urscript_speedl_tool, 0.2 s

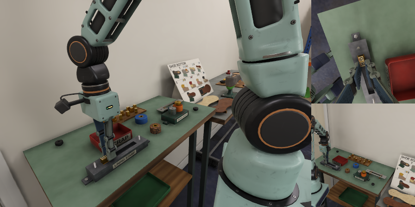R -153 291 379, 0 100 0, -75 0 66, 13. Base. Camera 343, -2 36 93, 100 5 0

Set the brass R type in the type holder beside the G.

speedl(in_tool([0.000, 0.000, 0.000, 0.00, 0.00, 0.00]), a=5)
rq_move(214)
set_base([0.000, 0.000, 0.00])
